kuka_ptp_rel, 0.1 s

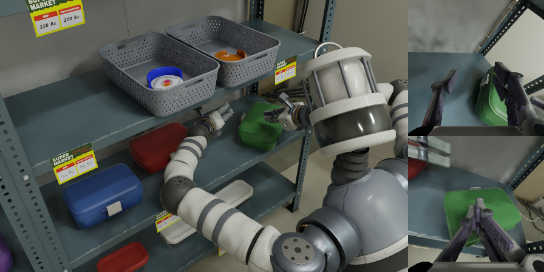R joints 151 56 80 133 38 79 68, 594 -205 119, 86 -5 -51, 11 -95 29, 0. L joints 138 18 82 71 110 10 19, 721 -89 118, 55 -79 -28, -56 -60 57, 66. Torso joints 55. Camera -116 599 834, 64 -48 -60, -61 -79 -2

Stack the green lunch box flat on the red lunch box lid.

R: PTP_REL {A1 -0.46, A2 3.30, A3 -0.12, A4 1.75, A5 -0.44, A6 0.68, A7 2.53}
L: PTP_REL {A1 -2.26, A2 -1.82, A3 1.71, A4 -0.62, A5 0.76, A6 0.24, A7 -1.18}
